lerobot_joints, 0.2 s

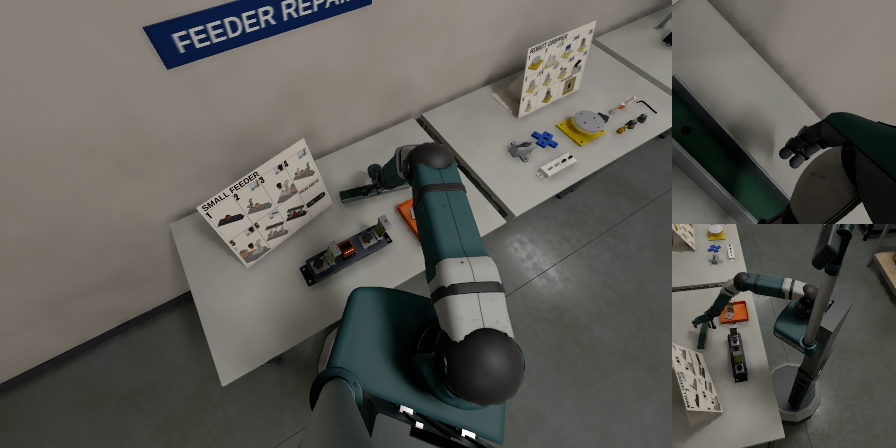R joints -22 85 70 -13 -15, 655 245 903, 9 -13 -99, 83 55 0, 74, tips 15 2 125, 21 91 126, 4 91 125. Torso joints 936. Base. Head 19 65. Camera -2 193 1866, 41 14 -90, 32 -95 0
{"j1.pos": -21.8, "j2.pos": 84.6, "j3.pos": 69.9, "j4.pos": -12.7, "j5.pos": -14.9, "grip.pos": 77, "thumb_x.pos": 14.9, "thumb_y.pos": 2.0, "thumb_z.pos": 124.6, "index_x.pos": 21.1, "index_y.pos": 91.1, "index_z.pos": 125.6, "middle_x.pos": 3.8, "middle_y.pos": 91.0, "middle_z.pos": 125.4, "t1.pos": 936.4, "forward.pos": 0.0, "left.pos": 0.0, "turn_left.pos": 0.0, "pan.pos": 18.7, "tilt.pos": 64.7}

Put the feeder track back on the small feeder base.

{"j1.pos": -21.7, "j2.pos": 87.5, "j3.pos": 67.0, "j4.pos": -12.7, "j5.pos": -15.0, "grip.pos": 69, "thumb_x.pos": 14.9, "thumb_y.pos": 5.2, "thumb_z.pos": 124.6, "index_x.pos": 21.1, "index_y.pos": 87.9, "index_z.pos": 125.6, "middle_x.pos": 3.8, "middle_y.pos": 86.0, "middle_z.pos": 125.4, "t1.pos": 936.3, "forward.pos": 0.1, "left.pos": 0.0, "turn_left.pos": 0.0, "pan.pos": 18.7, "tilt.pos": 64.6}
